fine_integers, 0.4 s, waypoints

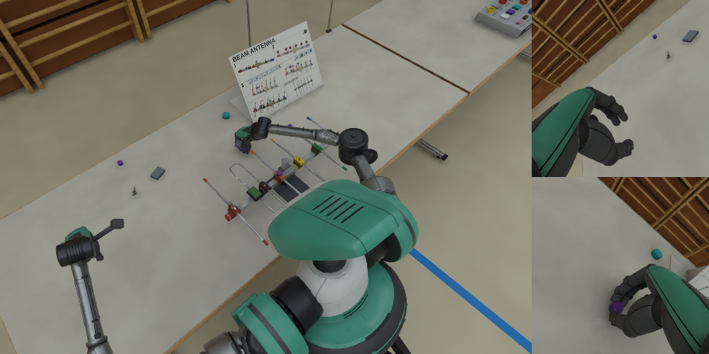R 735 -235 18, 0 1 -100, 100 0 0, 12, tips 15 33 124, 24 59 126, 6 61 126, -10 40 59, -21 40 53. L 569 412 237, 0 -1 -100, -100 -2 0, 28, tips 15 -25 124, 23 -68 126, 6 -69 125, -10 -40 66, -21 -39 59. Base. Camera -65 325 1157, 45 -38 -81, -66 -75 -2
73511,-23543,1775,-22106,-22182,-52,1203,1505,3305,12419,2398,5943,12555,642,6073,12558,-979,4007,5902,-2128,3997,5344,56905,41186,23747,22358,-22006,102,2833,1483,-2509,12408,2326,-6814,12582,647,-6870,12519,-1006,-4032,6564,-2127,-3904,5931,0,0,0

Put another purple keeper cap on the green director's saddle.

73408,-23600,7472,-23265,-20959,68,0,1600,4445,12078,2276,5350,12363,620,5488,12341,-985,4094,5756,-2128,4097,5144,56895,41183,23756,22358,-22006,102,2834,1471,-2523,12407,2328,-6808,12583,669,-6877,12547,-1019,-4012,6548,-2098,-3902,5932,6,7,3
